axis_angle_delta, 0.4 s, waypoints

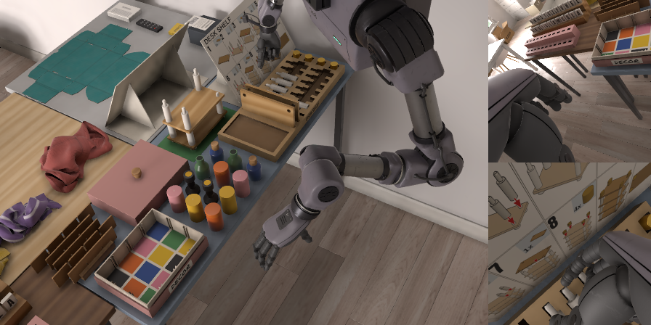R 45 -590 122, 46 50 -73, -46 -57 -68, 21, tips 15 22 124, 23 71 126, 5 43 74, -11 40 66, -27 37 59. L 333 301 322, -6 7 -100, -99 13 7, 96, tips 15 12 123, 26 -105 124, 5 -106 125, -16 -106 122, -40 -102 103. Base. Camera 564 931 1377, -17 -65 -75, -93 35 -9

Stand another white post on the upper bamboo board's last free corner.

right position: -6.9 0.6 -0.8; rotation: -0.16 0.97 -0.18 27.8; thumb: 0.0 0.0 0.0; index: 0.0 0.0 0.0; middle: 0.0 0.0 0.0; ring: 0.0 -0.1 0.0; little: 0.0 0.0 0.0
left position: 0.0 0.0 0.0; thumb: 0.0 0.0 0.0
base: 0.0 0.0 0.0
